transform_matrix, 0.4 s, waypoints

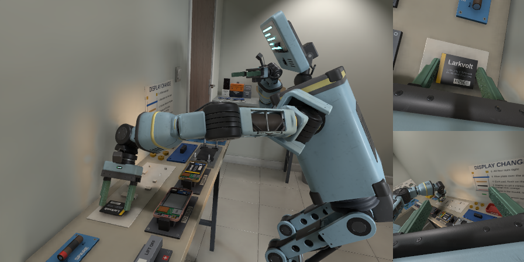R 416 -36 369, 50 86 -7, 85 -51 -11, 110. L 484 698 22, -16 50 -85, 95 30 -1, 71. Base. Camera -43 1112 459, 50 -81 -30, -85 -53 4
right matrix: 0.134 0.853 0.504 0.416 0.002 -0.509 0.861 -0.036 0.991 -0.114 -0.070 0.369; gripper: 0.110
left matrix: -0.252 0.954 -0.162 0.484 0.812 0.300 0.501 0.698 0.526 -0.006 -0.850 0.022; gripper: 0.071
base: 0.000 0.000 0.000

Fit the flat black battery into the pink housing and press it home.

left matrix: -0.254 0.954 -0.159 0.480 0.806 0.300 0.511 0.695 0.535 0.001 -0.845 0.055; gripper: 0.067
